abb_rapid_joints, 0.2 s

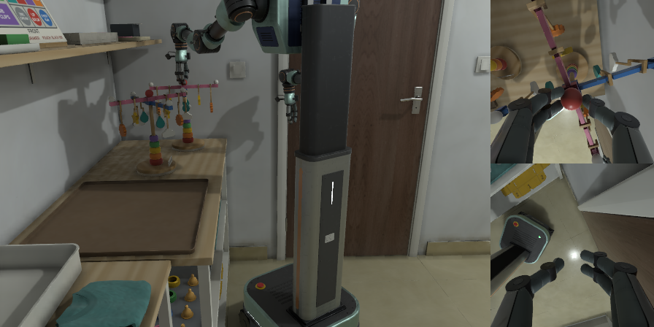R joints 12 6 82 2 -99 53, 467 -293 936, -9 -7 -99, 58 -81 0, 24, tips 0 -21 145, 12 20 146, -12 20 146. L joints 62 -2 42 -1 -104 137, 683 218 1165, 0 0 -100, 72 -70 0, 25, tips 0 22 146, 12 -20 146, -12 -20 147. Torso joints 932. Base. Camera -1132 931 1390, 82 -48 -33, -51 -86 -2
T_ROB_R: MoveAbsJ [12.3,5.7,82.1,1.7,-99.3,53.3], vmax, fine, tool0;
T_ROB_R: g_MoveTo 23.8;
T_ROB_R: Set_thumb [0.0,-20.7,145.4];
T_ROB_R: Set_index [11.5,20.2,146.5];
T_ROB_R: Set_middle [-11.5,20.1,146.3];
T_ROB_L: MoveAbsJ [61.6,-2.0,42.3,-0.9,-103.9,137.3], vmax, fine, tool0;
T_ROB_L: g_MoveTo 25.3;
T_ROB_L: Set_thumb [0.0,22.4,145.8];
T_ROB_L: Set_index [11.5,-19.5,146.4];
T_ROB_L: Set_middle [-11.5,-20.4,147.1];
Set_torso [931.7];
Set_base [0.0,0.0,0.0];

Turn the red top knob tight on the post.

T_ROB_R: MoveAbsJ [12.3,5.7,82.2,1.7,-99.4,53.3], vmax, fine, tool0;
T_ROB_R: g_MoveTo 24.0;
T_ROB_R: Set_thumb [0.0,-20.5,145.5];
T_ROB_R: Set_index [11.5,19.5,146.6];
T_ROB_R: Set_middle [-11.5,20.2,146.2];
T_ROB_L: MoveAbsJ [61.4,-2.1,42.7,-1.0,-104.2,110.4], vmax, fine, tool0;
T_ROB_L: g_MoveTo 10.8;
T_ROB_L: Set_thumb [0.0,15.6,144.0];
T_ROB_L: Set_index [11.5,-15.6,145.8];
T_ROB_L: Set_middle [-11.5,-14.9,145.0];
Set_base [-0.1,0.0,0.0];
